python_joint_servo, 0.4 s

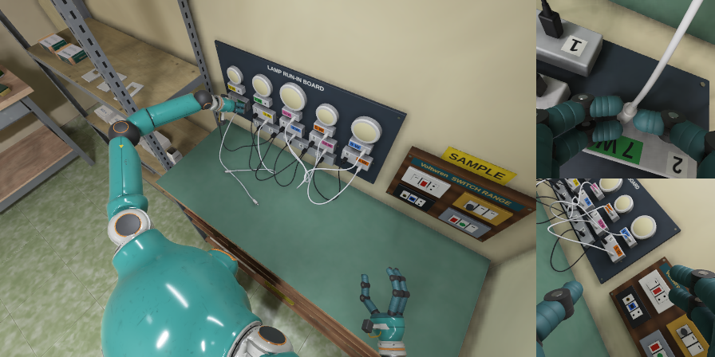R joints 50 130 -87 131 68 66 44, 380 -367 259, 80 60 7, 27 -46 85, 79, tips 0 -48 146, 12 47 147, -12 48 147. L joints 104 82 -90 77 89 -39 -48, 713 423 202, 70 -4 -71, -19 95 -24, 7, tips 0 15 130, 12 -10 131, -12 -9 131. Torso joints 435. Base. Camera 93 -286 1024, 40 39 -83, 61 -79 -7
right.servo_j([0.869, 2.271, -1.515, 2.288, 1.185, 1.144, 0.768])
right.gripper.move(0.079)
right.move_thumb(0.000, -0.048, 0.146)
right.move_index(0.012, 0.047, 0.147)
right.move_middle(-0.012, 0.048, 0.147)
left.servo_j([1.821, 1.427, -1.567, 1.348, 1.558, -0.674, -0.844])
left.gripper.move(0.007)
left.move_thumb(0.000, 0.015, 0.130)
left.move_index(0.012, -0.010, 0.131)
left.move_middle(-0.012, -0.009, 0.131)
torso.move(0.435)
base.move(0.000, 0.000, 0.000)

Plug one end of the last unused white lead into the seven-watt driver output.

right.gripper.move(0.080)
right.move_index(0.012, 0.048, 0.147)
right.move_middle(-0.012, 0.047, 0.146)
left.servo_j([1.821, 1.424, -1.565, 1.340, 1.565, -0.676, -0.854])
left.gripper.move(0.000)
left.move_thumb(0.000, 0.009, 0.127)
left.move_index(0.012, -0.005, 0.129)
left.move_middle(-0.012, -0.006, 0.129)
